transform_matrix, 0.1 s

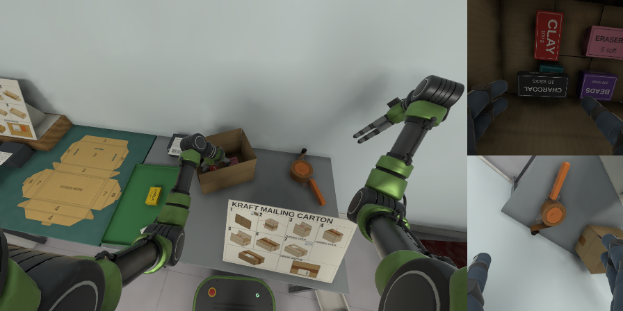R 646 -464 358, 12 36 -92, -65 73 20, 126, tips 0 -75 146, 12 74 147, -12 74 147. L 601 111 103, 1 0 -100, 37 -93 0, 87, tips 0 52 145, 12 -52 147, -12 -52 147. Base. Camera 108 3 907, 59 3 -81, 6 -100 0
right matrix: -0.749 -0.652 0.116 0.646 -0.579 0.730 0.363 -0.464 -0.322 0.205 -0.925 0.358; gripper: 0.126; thumb: 0.000 -0.075 0.146; index: 0.012 0.074 0.147; middle: -0.012 0.074 0.147
left matrix: 0.928 0.373 0.010 0.601 0.373 -0.928 -0.001 0.111 0.008 0.005 -1.000 0.103; gripper: 0.087; thumb: 0.000 0.052 0.145; index: 0.012 -0.052 0.147; middle: -0.012 -0.052 0.147
base: 0.000 0.000 0.000

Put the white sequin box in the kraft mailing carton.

right matrix: -0.749 -0.652 0.116 0.646 -0.580 0.730 0.362 -0.464 -0.321 0.204 -0.925 0.358; thumb: 0.000 -0.076 0.145; index: 0.012 0.074 0.146
left matrix: 0.928 0.373 0.006 0.605 0.373 -0.928 0.000 0.108 0.005 0.002 -1.000 0.182; gripper: 0.099; thumb: 0.000 0.059 0.145; index: 0.012 -0.057 0.147; middle: -0.012 -0.057 0.147
